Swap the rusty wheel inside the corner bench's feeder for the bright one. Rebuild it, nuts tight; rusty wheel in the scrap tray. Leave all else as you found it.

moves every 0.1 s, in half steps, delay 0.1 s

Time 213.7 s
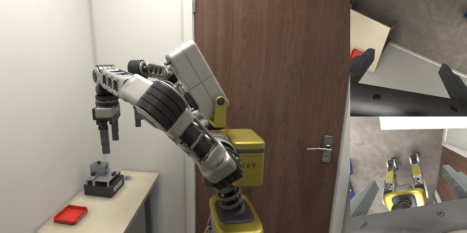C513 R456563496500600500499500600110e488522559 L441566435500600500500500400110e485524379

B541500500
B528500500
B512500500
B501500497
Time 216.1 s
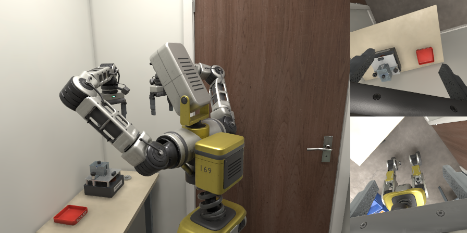C513 R488563545500600500571500571110e555522567 L434566513500600500429500429110e424524443

B500500416
B500500416
B500500416
B500500416
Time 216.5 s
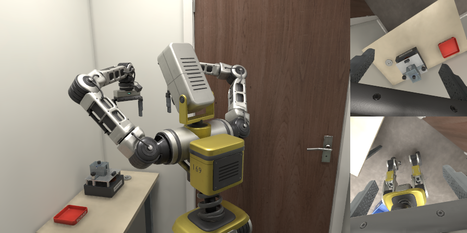C513 R509563552500600500586500550110e580522556 L449566535500600500413500450110e421524469

B500500417
B500500419
B500500421
B500500423
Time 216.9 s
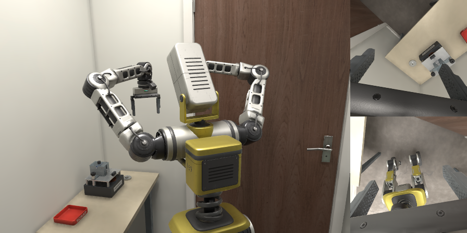C513 R530563553500600500596500527110e600522539 L468566551500600500404500473110e425524495

B500500425
B500500428
B500500431
B500500435
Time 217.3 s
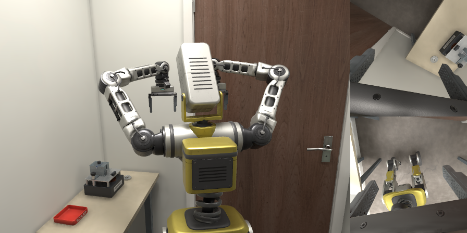C513 R549563550500600500600500505110e614522520 L488566562500600500400500495110e433524516

B500500439
L498500500 B500500443
B500500448
B500500452
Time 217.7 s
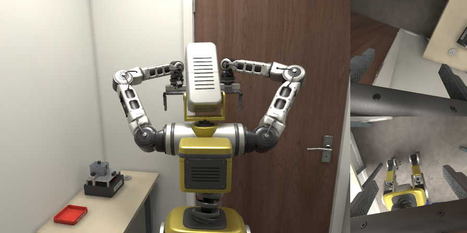C513 R562563545500600500599500489110e620522508 L503566567500600500401500511110e441524529

B500500457
B500500463
B500500468
R498500502 B500500473
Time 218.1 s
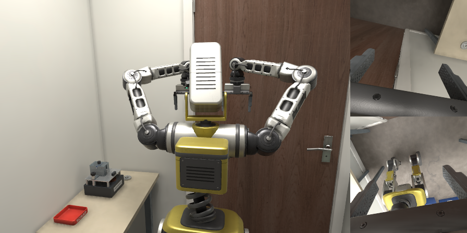C513 R572563539500600500597500476110e625522492 L517566569500600500403500524110e451524541

L498500500 B500500479
B500500485
R498500500 B500500491
hold
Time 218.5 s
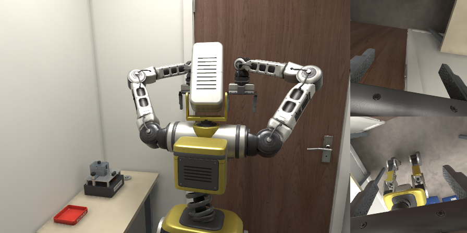C513 R575563537500600500596500471110e626522487 L521566569500600500404500529110e455524545

hold
hold
L480504502500498500460
L456510504500494500460
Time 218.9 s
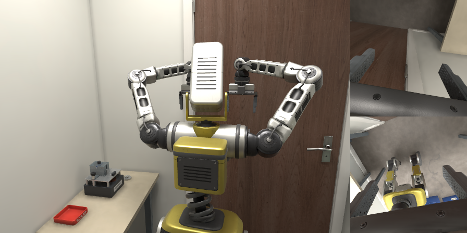C513 R575563537500600500596500471110e626522487 L520566569500600500404500529095e453524544

L428524507500490500460
L413536511500486500474e422532486
L405542511500486500500e420538480
L404544509500486500500e421546478
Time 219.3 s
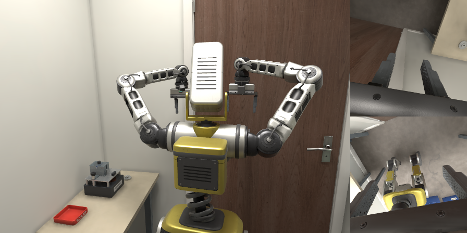C513 R575563537500600500596500471110e626522487 L502573571500600500402500520044e437531542

L404546509500486500500e425554477
L405548511500486502500e429558477
L407550511500486502500e435562474
L406550509500486500500e439574476
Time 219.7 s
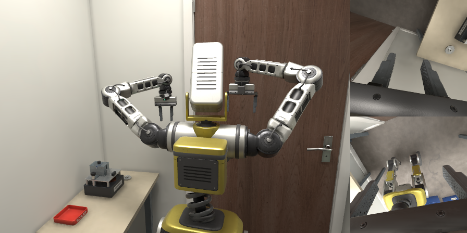C513 R575563537500600500596500471110e626522487 L484582573500600500401500510044e425541538

L406550509500486500500e443584475
L407550511500484502500
L407550511500484502500
L406550509500486502500
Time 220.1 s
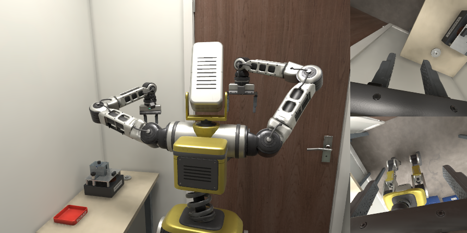C513 R575563537500600500596500471110e626522487 L463593576500600500400500499044e412558531

L406550509500486500500
L407550511500486500500
L407550511500486502500
L407550511500486502500
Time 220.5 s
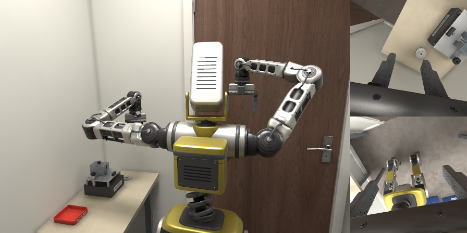C513 R575563537500600500596500471110e626522487 L442605578501600500401501488044e405574523

L407550511500486502500
L405550511500486502500e493526471
L405548511500486500500e493512471
L407548511500486500500e496512476
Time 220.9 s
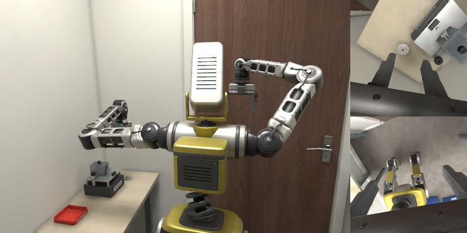C513 R575563537500600500596500471110e626522487 L419617580501600499403501476044e403584513

L411544513500486502500e499510488
L419540512500486502500
L437528510502490502500
L456518506502494502500
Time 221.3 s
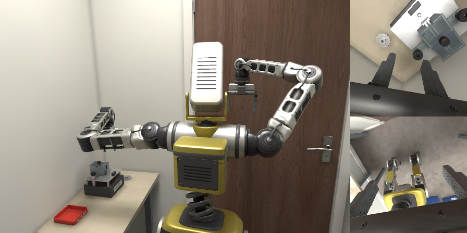C513 R575563537500600500596500471110e626522487 L401626582500600500406500467044e402585512

L478508504
hold
L500498502500500500500
hold
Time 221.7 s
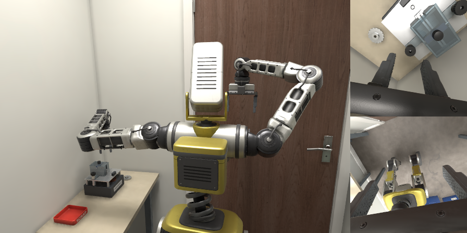C513 R575563537500600500596500471110e626522487 L399627583500600500406500466044e402585512

hold
L502500500
hold
L496512502500500500490
L487530507
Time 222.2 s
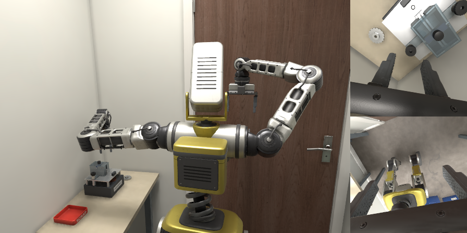C513 R575563537500600500596500471110e626522487 L399627583500600500406500466041e402585512

L485546508
L492554503
L498554500
L500550500
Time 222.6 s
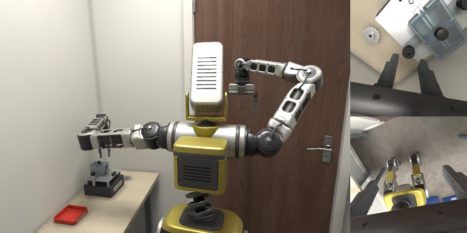C513 R575563537500600500596500471110e626522487 L396636584500600500406500466034e402585512

L500540500
L500528500
L500516500
L500506500
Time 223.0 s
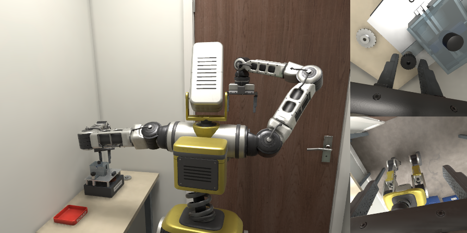C513 R575563537500600500596500471110e626522487 L396645584500600500406500466034e402584512

hold
L500500500500500500466
hold
hold
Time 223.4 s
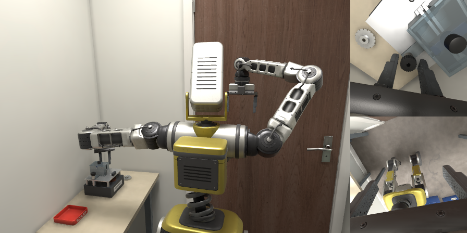C513 R575563537500600500596500471110e626522487 L396646584500600500406500466025e402584512

hold
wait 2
L500500500500454500500
L500500500500408500500
L500500500500392500500
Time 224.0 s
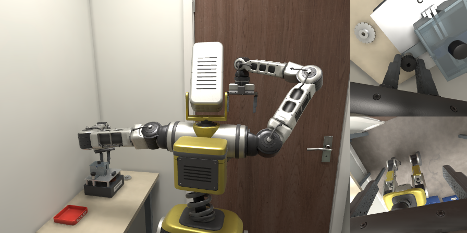C513 R575563537500600500596500471110e626522487 L397646584500600500423500437025e402584512

L500500500500392500500
L500500500500392500500
L500500500500392500500e500502502
L500500500500392500500
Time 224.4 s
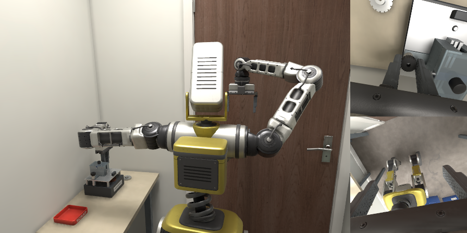C513 R575563537500600500596500471110e626522487 L397646584500600500483500401025e402583512

L500500500500390500500
L500500500500390500500e500502500
L500500498500392500500
L500500498500392500500
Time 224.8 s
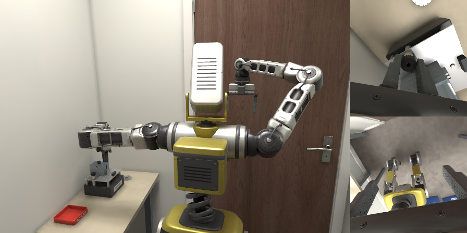C513 R575563537500600500596500471110e626522487 L397646584500600500569500427025e402583512

L500500498500392500500
L500500498500392500500
L500500498500392500500
L500500498500390500500
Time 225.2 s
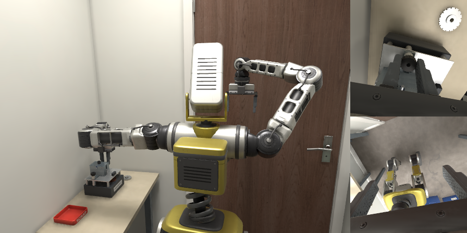C513 R575563537500600500596500471110e626522487 L396646584500600500599500490025e402583513

L500500498500390500500e502506498
L500500498500392500500
L502500498500392500500
L502500498500392500500
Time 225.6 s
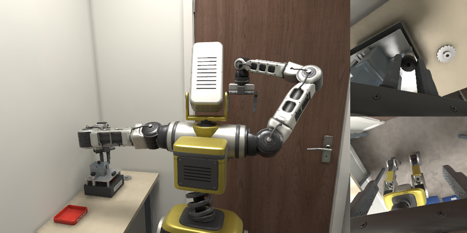C513 R575563537500600500596500471110e626522487 L396646584500600500575500566025e402583512

L502500498500392500500
L502498498500392500500e500504500
L502498500500392500500
L502498500500390500500
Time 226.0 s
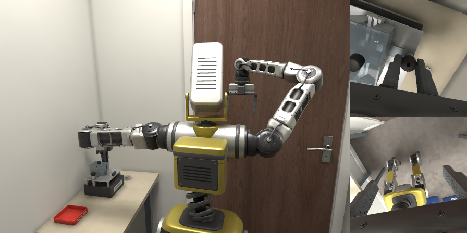C513 R575563537500600500596500471110e626522487 L396646584500600500493500600025e402583512

L502498500500390500500
L502498500500392500500e502508498
L502498500500392500500
L502498500500392500500
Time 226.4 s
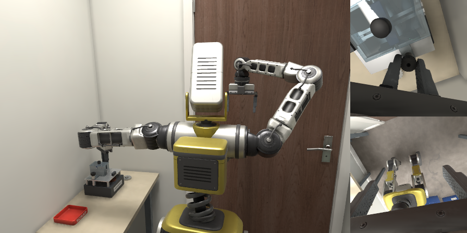C513 R575563537500600500596500471110e626522487 L396646584500600500422500562025e402583512

L500498500500400500500
L500498500500436500500
hold
hold
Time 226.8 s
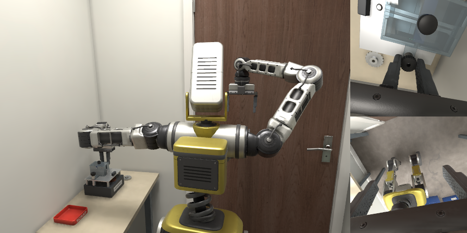C513 R575563537500600500596500471110e626522487 L396646584500600500402500519025e402583512

hold
L500498500500500500510
L500498500500500500507
hold
hold
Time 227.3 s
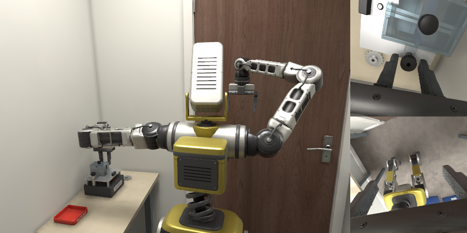C513 R575563537500600500596500471110e626522487 L396645584500600500402500519033e402583512

L500502500500526500500
L500502500500570500500
L502500500500600500500e500502500
L500500500500608500500
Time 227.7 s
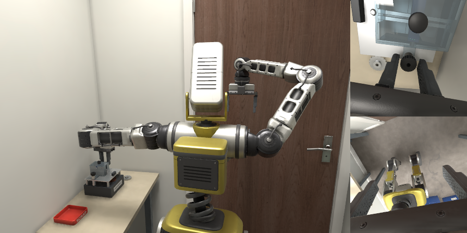C513 R575563537500600500596500471110e626522487 L396645584500600500414500551032e402583512

L500500500500610500500
L500500500500610500500e502506500
L500500500500610500500
L500500500500612500500
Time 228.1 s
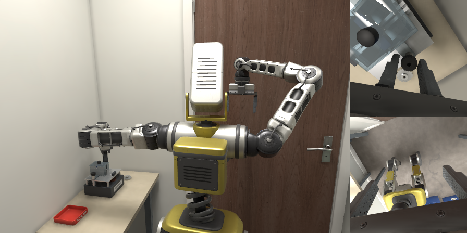C513 R575563537500600500596500471110e626522487 L397645584500600500469500595032e402583512

L500502498500612500500
L500500500500610500500
L500498502500610500500e500502502
L500500500500610500500
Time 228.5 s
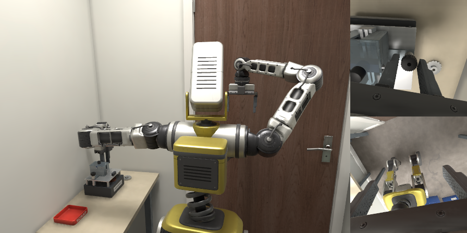C513 R575563537500600500596500471110e626522487 L397646584500600500550500586032e402582512

L500500500500610500500
L500500500500610500500
L500500500500612500500e502506500
L500500500500612500500
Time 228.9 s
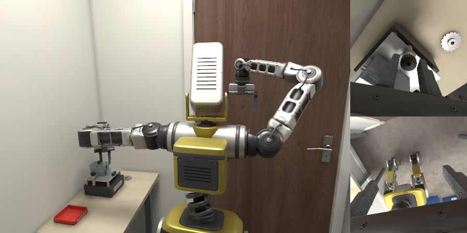C513 R575563537500600500596500471110e626522487 L397645584500600500598500521032e402582513

L500500500500610500500
L500500500500610500500
L500500500500610500500
L500500500500610500500e500504500
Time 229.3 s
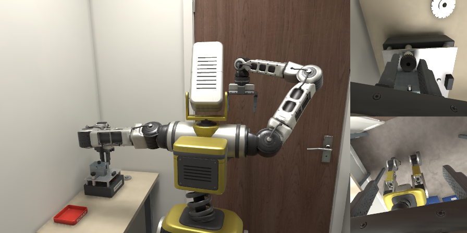C513 R575563537500600500596500471110e626522487 L397645584500600500574500433032e402582512

L500500500500610500500
L500500500500610500500
L500500500500612500500
L500500500500612500500
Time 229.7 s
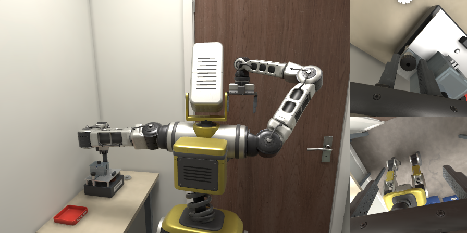C513 R575563537500600500596500471110e626522487 L397645584500600500500500400032e402582512

L500500500500610500500e500502504
L500500500500610500500
L500500500500610500500
L500500500500610500500e500500504
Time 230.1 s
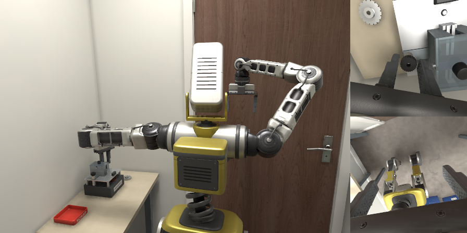C513 R575563537500600500596500471110e626522487 L397645584500600500433500426032e402582512

L500500500500586500500
L500500500500542500500
hold
hold
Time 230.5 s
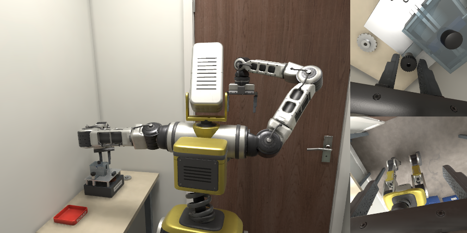C513 R575563537500600500596500471110e626522487 L397646584501600500403501476032e402582512

L500500500500500502468
hold
hold
L500500500
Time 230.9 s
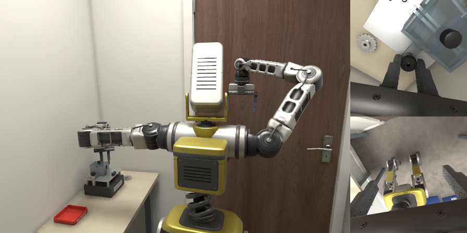C513 R575563537500600500596500471110e626522487 L397645584500600500403500477025e402582512

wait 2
L500500500500452500500
L500500500500406500500e502506502
L500500500500392500500
L500500500500390500500
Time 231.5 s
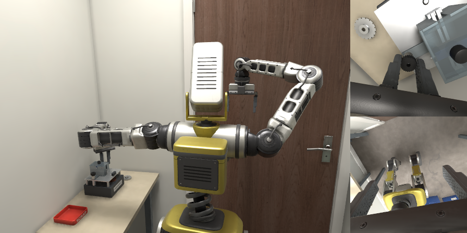C513 R575563537500600500596500471110e626522487 L397645584500600500429500429025e402583512

L500500500500388498500
L500500500500388498500
L500500500500390500500e500502500
L500500500500390500500
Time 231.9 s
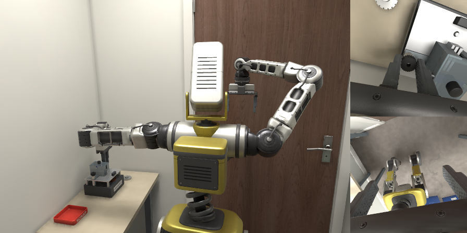C513 R575563537500600500596500471110e626522487 L397645584500600500505500400025e402582513

L500500500500390500500
L500500498500390500500e500502500
L500500498500388500500
L500500498500388500500
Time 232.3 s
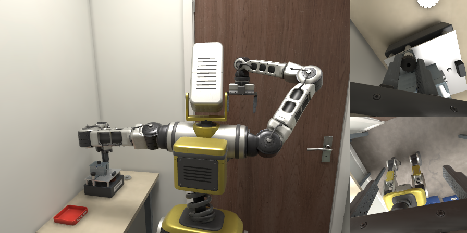C513 R575563537500600500596500471110e626522487 L397645584500600500578500437025e402582513

L500500498500390500500e500502500
L500500498500390500500
L500500498500390500500
L500500498500390500500e502506498
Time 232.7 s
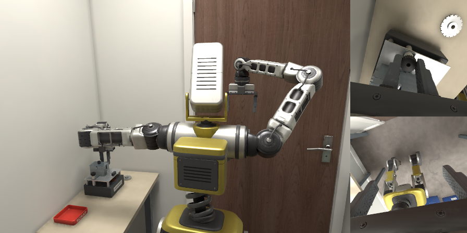C513 R575563537500600500596500471110e626522487 L396645584500600500600500505025e402582513

L500498498500388500500
L502498498500388500500
L502498498500390500500
L502498498500390500500
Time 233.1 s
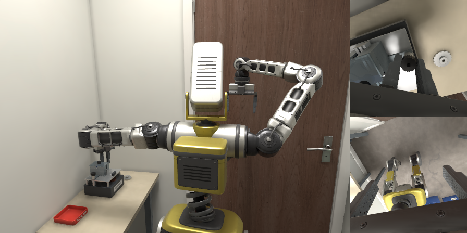C513 R575563537500600500596500471110e626522487 L396645584500600500555500584025e402582512

L502498498500390500500e500504500
L502498500500390500500
L502498500500388500500
L502498500500388500500e500502502
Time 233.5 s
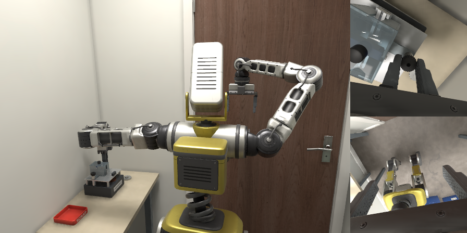C513 R575563537500600500596500471110e626522487 L396645584500600500474500597025e402582512

L502498500500390500500
L502498500500390500500
L502498502500390500500
L502498500500396500500e502508500
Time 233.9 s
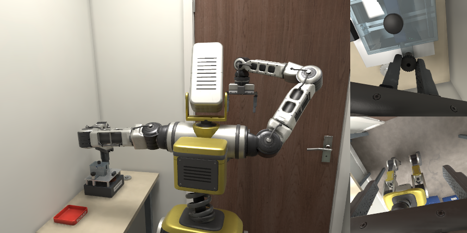C513 R575563537500600500596500471110e626522487 L396645584500600500411500546025e402582512

L500498500500436500500
L500498500500478500500
hold
hold
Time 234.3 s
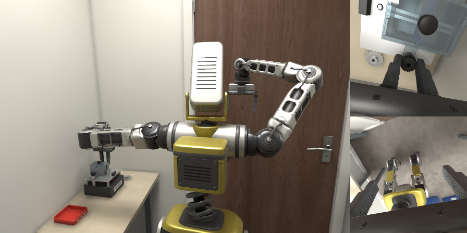C513 R575563537500600500596500471110e626522487 L396645584500600500402500519025e402584512

L500498500500500500510
L500498500500500500507
L500500500500508500500
L500502500500546500500
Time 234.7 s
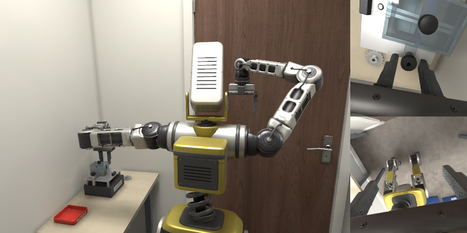C513 R575563537500600500596500471110e626522487 L397645584500600500402500520032e402583512

L500502500500588500500
L500500500500606500500
L500500500500610500500
L500500500500610500500e500502502
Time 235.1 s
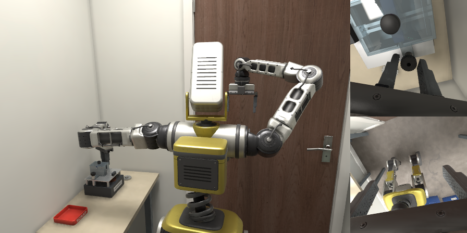C513 R575563537500600500596500471110e626522487 L396645584500600500433500575032e402583512

L500500500500610500500
L500500500500612500500
L500500500500612500500
L500500500500610500500e502506498
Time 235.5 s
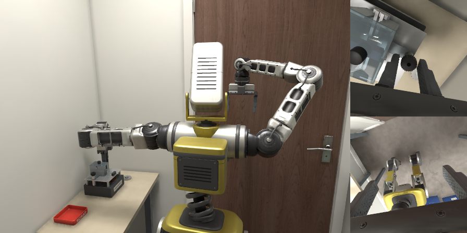C513 R575563537500600500596500471110e626522487 L396645584500600500521500598032e402582513

L500500500500610500500
L500500500500610500500
L500500500500610500500
L502498500500612500500
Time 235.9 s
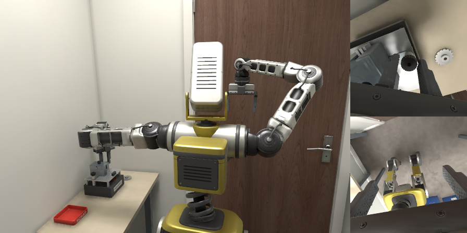C513 R575563537500600500596500471110e626522487 L396645584500600500587500550032e402582513

L500500500500612500500e500502498
L500500500500610500500
L500500500500610500500
L500500500500610500500
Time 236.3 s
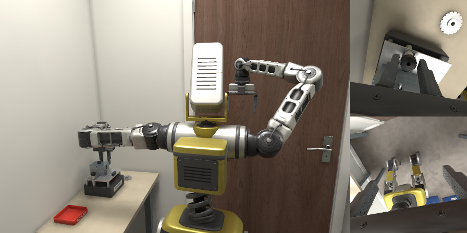C513 R575563537500600500596500471110e626522487 L397645584500600500595500469032e402582512

L500500500500610500500e502506498
L500500500500610500500
L500500500500610500500
L500500500500612500500
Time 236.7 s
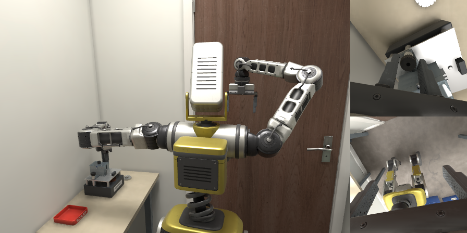C513 R575563537500600500596500471110e626522487 L397645584500600500550500414032e402583512

L500500502500612498500
L500500500500610500500e500502502
L500500500500610500500
L500500500500610500500
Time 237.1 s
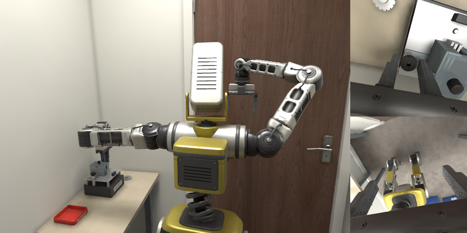C513 R575563537500600500596500471110e626522487 L397645584500600500459500409032e402582512

L500500500500610500500e500500502
L500500500500612500500
L500500500500604500500
L500500500500564500500
